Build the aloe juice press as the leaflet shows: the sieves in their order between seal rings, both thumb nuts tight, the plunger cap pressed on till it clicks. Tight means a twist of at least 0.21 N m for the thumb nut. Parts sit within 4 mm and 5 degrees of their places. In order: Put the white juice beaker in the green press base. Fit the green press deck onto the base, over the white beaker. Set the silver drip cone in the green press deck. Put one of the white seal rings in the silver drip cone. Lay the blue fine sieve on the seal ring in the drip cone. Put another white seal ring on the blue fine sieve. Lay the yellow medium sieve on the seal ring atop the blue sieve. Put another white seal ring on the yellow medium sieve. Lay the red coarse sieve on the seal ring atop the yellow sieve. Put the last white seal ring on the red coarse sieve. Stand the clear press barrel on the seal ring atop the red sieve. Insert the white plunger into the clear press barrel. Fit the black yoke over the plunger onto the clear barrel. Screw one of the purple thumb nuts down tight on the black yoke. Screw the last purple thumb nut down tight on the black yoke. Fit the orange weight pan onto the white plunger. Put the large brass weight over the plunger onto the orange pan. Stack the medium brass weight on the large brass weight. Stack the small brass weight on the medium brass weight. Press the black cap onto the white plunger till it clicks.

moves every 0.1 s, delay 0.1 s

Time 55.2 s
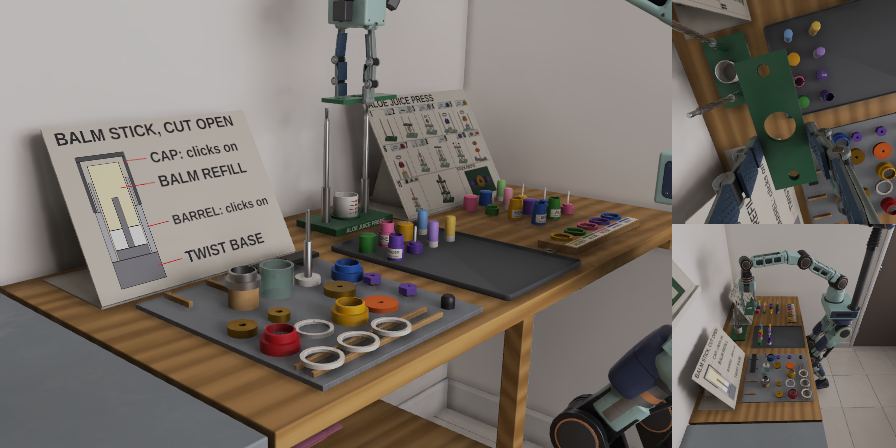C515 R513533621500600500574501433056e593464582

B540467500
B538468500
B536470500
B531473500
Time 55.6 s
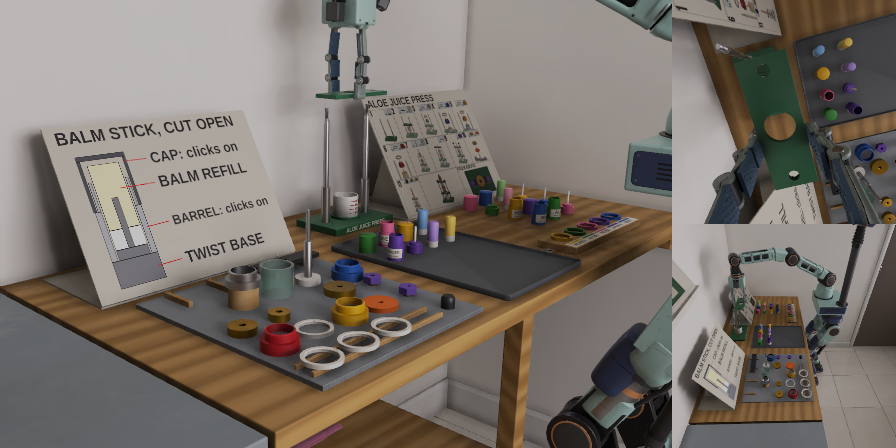C515 R509533643500600500574500433056e590465604

B525479500
B518485500
B509492500
hold
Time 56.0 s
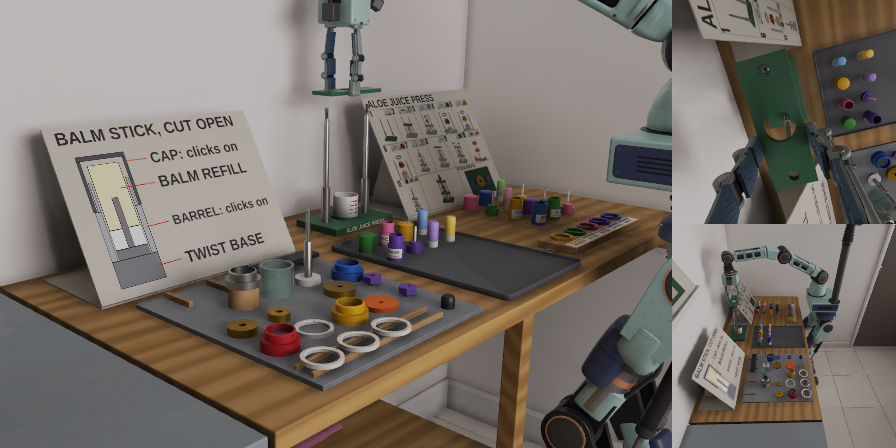C515 R507533657500600500574500433056e588465619

hold
hold
hold
hold
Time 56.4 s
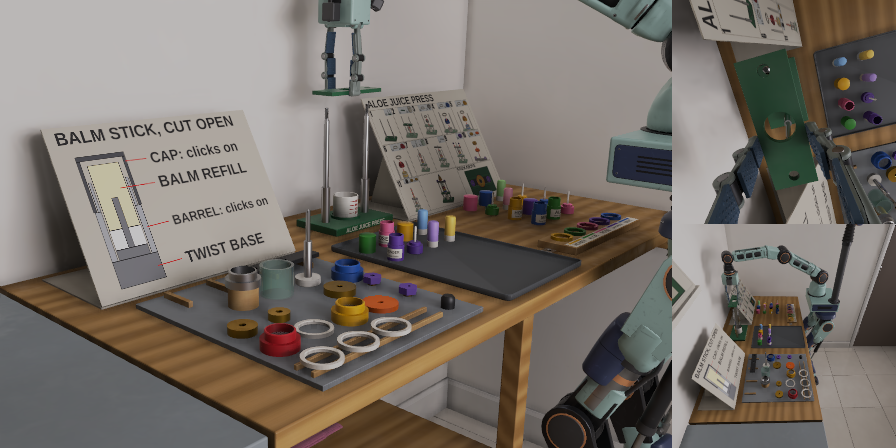C515 R508533656500600500574500433056e588464620

hold
hold
R500505501
R500510502500501500500
R500511502
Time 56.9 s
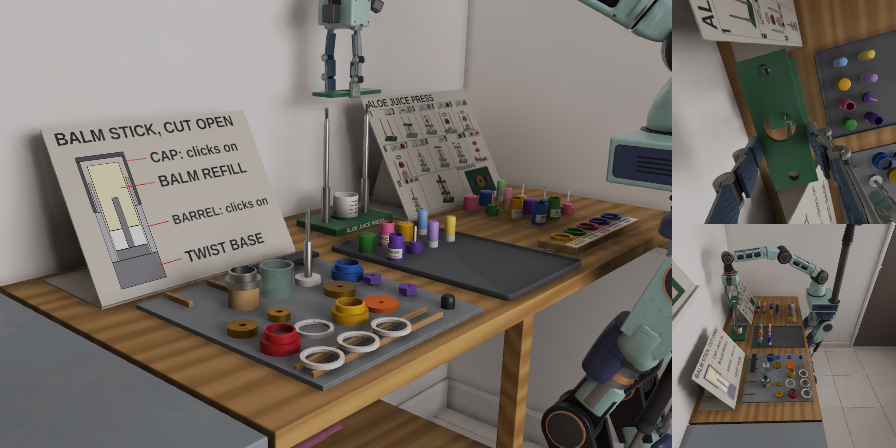C515 R508535657500600500574500433056e588465620

R500507501
R500503500
hold
hold
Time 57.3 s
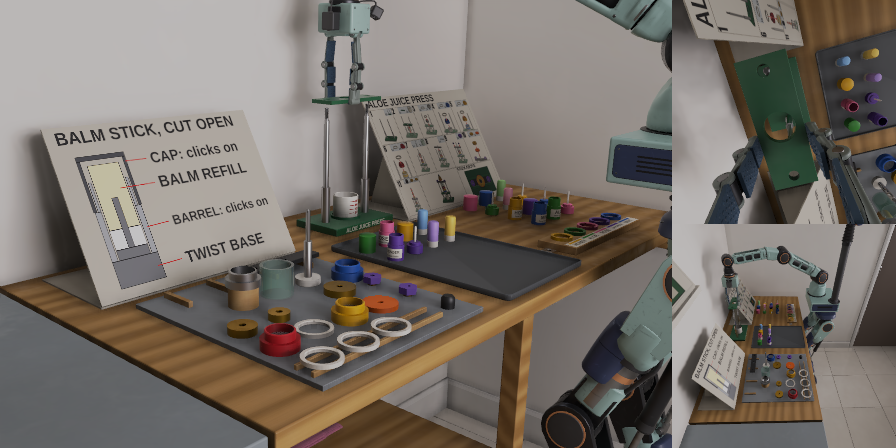C515 R508538657500600500574500432056e588465620

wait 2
R501504500
R501508500
R501510500
R500511500
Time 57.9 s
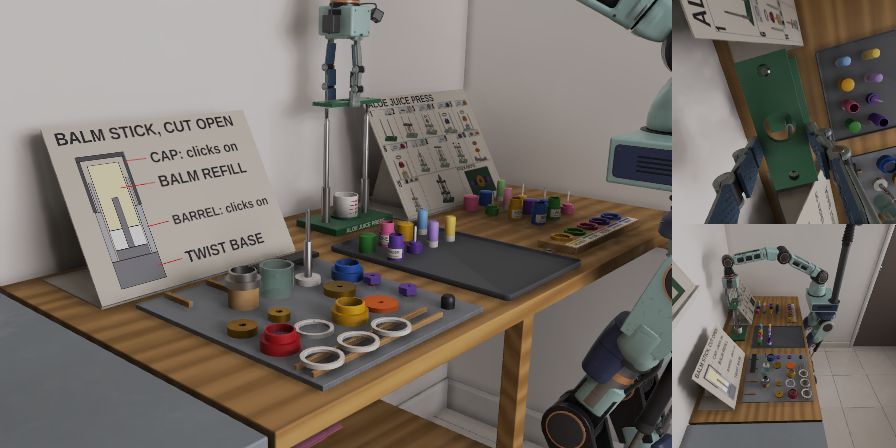C515 R508540657500600500574500432056e588465620

R500510500
R500508500
R500504500
hold
